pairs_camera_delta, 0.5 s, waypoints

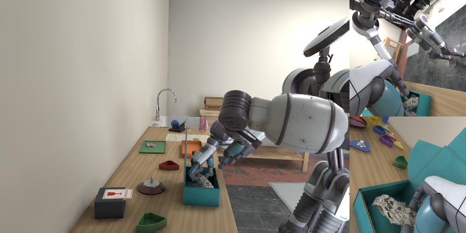R 120 294 1175, -6 97 24, -86 7 -50, 22, tips 25 28 134, 25 86 136, 9 56 79. L 182 155 858, -35 79 51, -71 13 -69, 24, tips 21 -27 153, 22 -89 155, 9 -54 93. Base. Camera 598, 3 -98 -20

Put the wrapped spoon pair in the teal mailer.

R: position x=-2 y=+52 z=+12 rotation rx=+0.3 ry=-0.1 rz=-0.2 grip=-15 thumb thumb_x=+0 thumb_y=+9 thumb_z=-3 index index_x=+2 index_y=-10 index_z=-4 middle middle_x=+0 middle_y=+0 middle_z=+1 | L: position x=+1 y=-1 z=+0 grip=+1 thumb thumb_x=+0 thumb_y=+0 thumb_z=+0 index index_x=+0 index_y=+0 index_z=+0 middle middle_x=+0 middle_y=+0 middle_z=-1 | base forward=+0 left=+0 turn_left=+0.0
